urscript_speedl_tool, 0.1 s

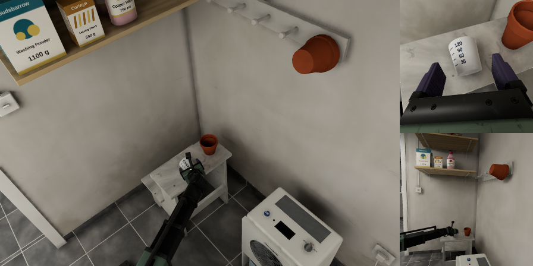R -164 1297 953, -27 49 83, 89 -19 41, 81. Base. Camera 1878, -7 74 67, 100 9 0

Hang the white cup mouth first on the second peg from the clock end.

speedl(in_tool([-0.043, 0.036, -0.030, 0.51, 0.00, 0.24]), a=5)
rq_move(36)
set_base([0.000, 0.000, 0.00])
